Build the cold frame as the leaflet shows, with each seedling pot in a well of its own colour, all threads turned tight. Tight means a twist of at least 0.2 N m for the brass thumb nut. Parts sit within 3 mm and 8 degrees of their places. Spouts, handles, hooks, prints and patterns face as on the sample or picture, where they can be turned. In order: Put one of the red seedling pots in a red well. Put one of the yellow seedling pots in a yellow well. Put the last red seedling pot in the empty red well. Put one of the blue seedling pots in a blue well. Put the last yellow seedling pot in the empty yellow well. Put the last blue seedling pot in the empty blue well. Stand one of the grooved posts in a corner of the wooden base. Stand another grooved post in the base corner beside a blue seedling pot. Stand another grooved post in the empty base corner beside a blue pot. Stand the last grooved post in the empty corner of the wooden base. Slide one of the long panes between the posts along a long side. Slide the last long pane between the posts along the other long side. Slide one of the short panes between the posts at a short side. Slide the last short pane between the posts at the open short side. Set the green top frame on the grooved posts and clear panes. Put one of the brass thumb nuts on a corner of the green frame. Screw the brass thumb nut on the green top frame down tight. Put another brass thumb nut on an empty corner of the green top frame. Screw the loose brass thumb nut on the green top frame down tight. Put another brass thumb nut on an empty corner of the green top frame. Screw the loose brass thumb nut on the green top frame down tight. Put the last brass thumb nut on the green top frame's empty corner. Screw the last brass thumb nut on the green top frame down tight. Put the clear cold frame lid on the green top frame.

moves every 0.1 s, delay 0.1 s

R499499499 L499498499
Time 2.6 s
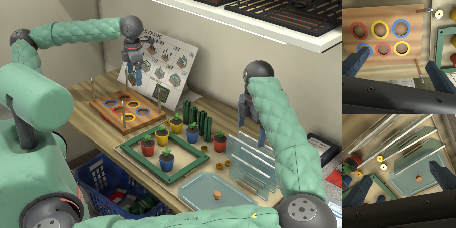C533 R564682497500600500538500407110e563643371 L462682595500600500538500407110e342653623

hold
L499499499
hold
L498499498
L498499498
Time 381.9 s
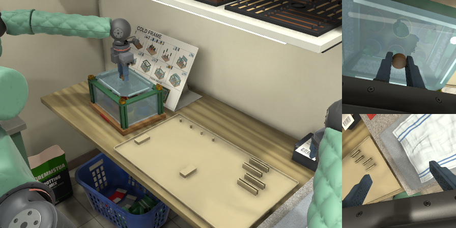C533 R596656421515594531540523411110e535654301 L449689606500600500562500422025e322626601

L498507500
L499504500
L499501500
hold
hold
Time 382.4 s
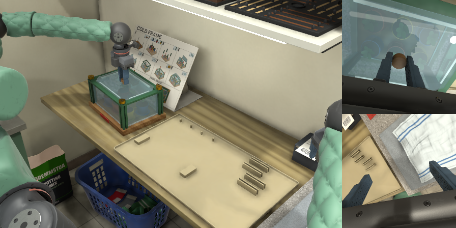C533 R596656421515594531540523411110e535654301 L449692606500600500562500422025e322627602

L498499500500500500535
hold
hold
hold
L499495500
L499487500e507493499
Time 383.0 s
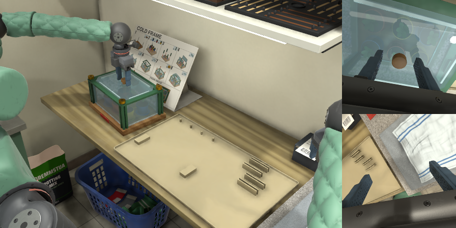C533 R596656421515594531540523411110e535654301 L449691606500600500562500422060e322627602

L498476499e505489497
L496465497e503488496
L491461490e498490496
L483465480e491493496
L475475471e484497495
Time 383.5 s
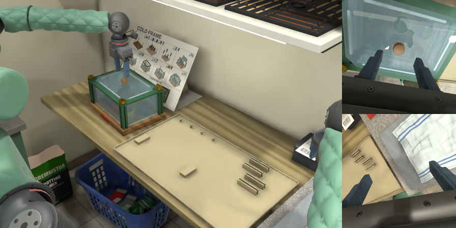C533 R596656421515594531540523411110e535654301 L446675601500600500562500422060e318622599

L470485465e481501495
L469491463e480505496
L471494464e482506497
L475497470e486506497
L482497479e492503498
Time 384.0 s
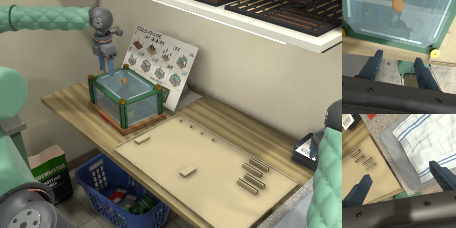C533 R596655421515594531540523411110e535655301 L433671584500600500562500422060e306625596

L489498487
hold
hold
hold
hold
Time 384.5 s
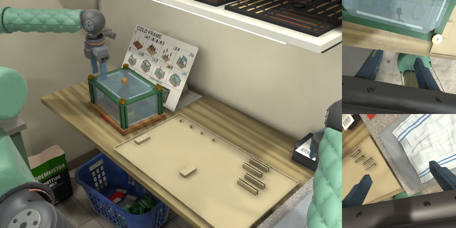C533 R596656421515594531540523411110e536654301 L429670580500600500562500422060e304625596

hold
hold
hold
hold
hold
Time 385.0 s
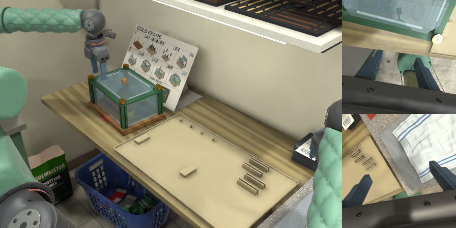C533 R596656421515594531540523411110e536654301 L429670580500600500562500422060e304625596

hold
hold
hold
hold
hold
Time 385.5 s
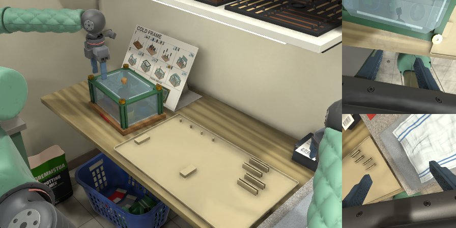C533 R596656421515594531540523411110e536654301 L429670580500600500562500422060e304625596

done
